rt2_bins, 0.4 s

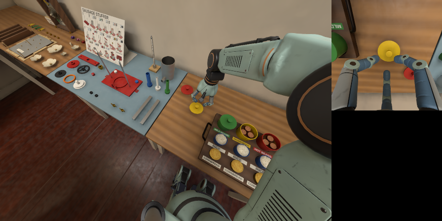R 431 241 101, -1 -1 -100, 51 86 -2, 39, tips 0 -28 147, 24 14 146, -24 14 147. Base. Camera 33 243 613, 42 24 -88, 50 -87 0

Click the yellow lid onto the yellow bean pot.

0 129 134 111 128 128 128 184 128 128 128 128 128 128 128 128 128 128 128 128
